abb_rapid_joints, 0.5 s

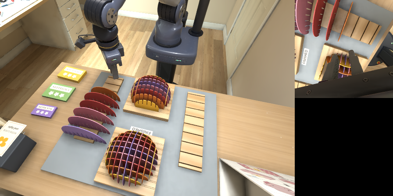R joints 19 31 87 1 62 33, 482 -140 1016, 0 1 -100, -79 -62 0, 24. Torso joints 542. Base. Camera 879 85 1441, -59 -14 -80, -25 97 2
MoveAbsJ [18.6,31.2,86.9,0.5,62.0,33.1], vmax, fine, tool0;
g_MoveTo 24.5;
Set_torso [542.0];
Set_base [0.0,0.0,0.0];

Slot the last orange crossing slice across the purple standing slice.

MoveAbsJ [23.9,39.4,81.7,0.6,58.6,62.5], vmax, fine, tool0;
Set_base [-0.1,-0.1,0.0];
